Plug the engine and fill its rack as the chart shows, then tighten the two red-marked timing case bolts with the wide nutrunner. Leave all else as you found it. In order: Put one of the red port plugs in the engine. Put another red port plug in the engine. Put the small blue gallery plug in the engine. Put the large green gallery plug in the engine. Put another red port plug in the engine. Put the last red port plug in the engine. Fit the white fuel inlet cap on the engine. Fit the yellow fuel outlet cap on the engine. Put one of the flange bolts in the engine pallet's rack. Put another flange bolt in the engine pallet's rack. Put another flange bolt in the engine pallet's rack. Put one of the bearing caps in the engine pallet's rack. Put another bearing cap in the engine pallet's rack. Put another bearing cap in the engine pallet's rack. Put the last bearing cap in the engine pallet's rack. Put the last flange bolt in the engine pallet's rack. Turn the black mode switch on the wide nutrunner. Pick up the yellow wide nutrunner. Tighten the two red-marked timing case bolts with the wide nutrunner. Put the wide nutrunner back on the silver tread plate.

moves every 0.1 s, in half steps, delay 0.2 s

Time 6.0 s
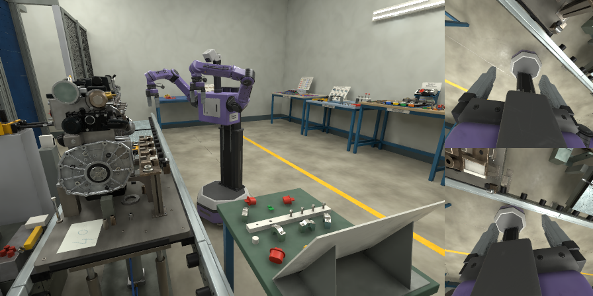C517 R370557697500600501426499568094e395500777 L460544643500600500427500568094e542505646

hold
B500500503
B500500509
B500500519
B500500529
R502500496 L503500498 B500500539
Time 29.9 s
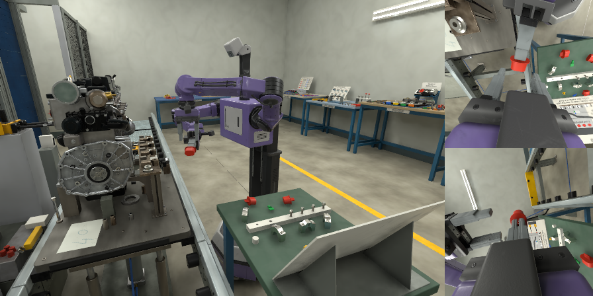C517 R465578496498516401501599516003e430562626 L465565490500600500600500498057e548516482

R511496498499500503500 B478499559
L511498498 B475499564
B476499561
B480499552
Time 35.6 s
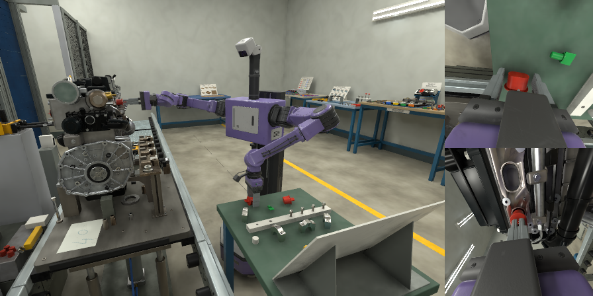C517 R373531555406501466501600501003e430542657 L535644493500600500525500403060e605544488

L497500499500500500460
L497500499500500500460
L497500499502500499490
L499502498502500499490
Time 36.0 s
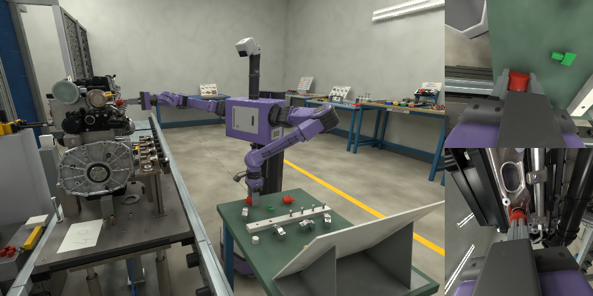C517 R373531555406501466501600500003e430542657 L535644493500600500525500403041e605544488

L499502498502500499490
L499502498500500500500
hold
L497500499
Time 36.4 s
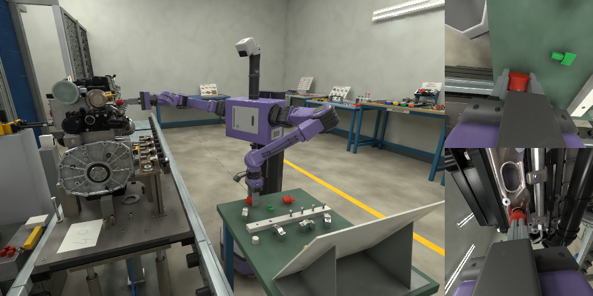C517 R373531555406501466500600500003e430542656 L535644493500600500525500403041e605544488

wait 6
L496502498
hold
L495502499
hold
hold
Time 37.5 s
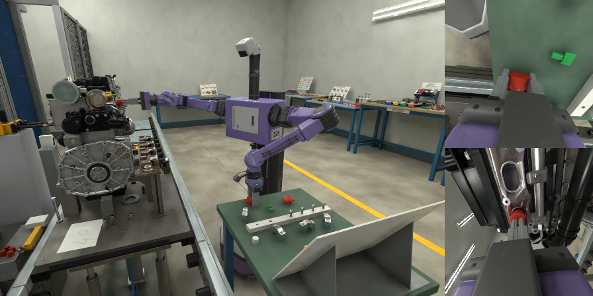C517 R373531555406500466500600500003e430542656 L535644492500600500525500403041e605544487

hold
R488500500
hold
R487502501
R488504500
hold
R489506497
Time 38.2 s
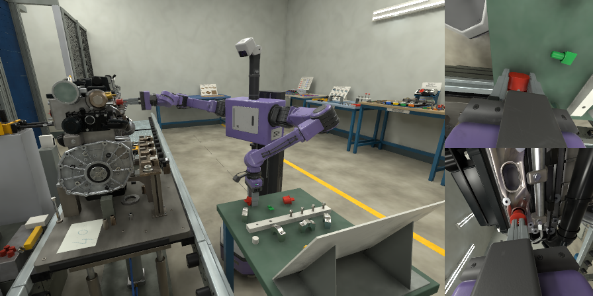C517 R373531555406500466500600500003e430542657 L534644492500600500525500403041e605544487

R490504494
R490502494
R490500494
R488498495
